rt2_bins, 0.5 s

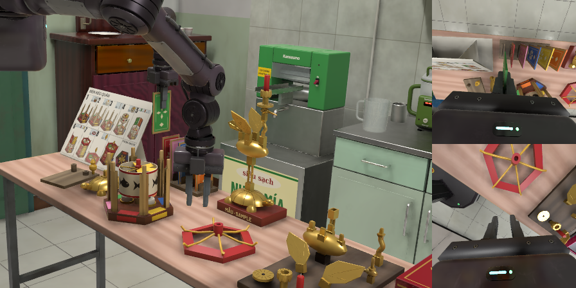R 460 -280 932, 0 0 -100, 93 -37 0, 26. L 511 372 1023, 0 2 -100, 46 -89 -2, 4. Base. Camera 129 -1418 1392, 30 92 -26, 95 -30 4

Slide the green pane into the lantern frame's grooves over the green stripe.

0 128 128 128 128 128 128 194 73 57 148 126 127 120 254 128 128 128
